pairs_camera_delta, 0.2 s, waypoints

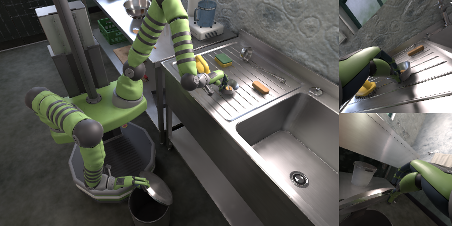R -138 378 1142, 67 45 59, 74 -35 -57, 44, tips 15 11 146, 23 70 144, 6 70 144. L 258 -126 1101, 41 34 84, -66 75 2, 1, tips 15 -32 147, 23 -47 144, 7 -49 144. Camera 1654, 0 -68 -73

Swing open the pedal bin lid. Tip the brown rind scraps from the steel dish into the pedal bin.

R: position x=+39 y=-37 z=+8 rotation rx=-8.0 ry=-10.9 rz=-2.0 grip=-1 thumb thumb_x=+1 thumb_y=+0 thumb_z=+0 index index_x=+0 index_y=+0 index_z=+0 middle middle_x=+0 middle_y=-1 middle_z=+0 | L: position x=-7 y=-18 z=-27 rotation rx=+0.5 ry=+3.7 rz=+2.7 grip=-1 thumb thumb_x=+1 thumb_y=-13 thumb_z=-1 index index_x=-3 index_y=+10 index_z=-5 middle middle_x=+0 middle_y=+4 middle_z=-1
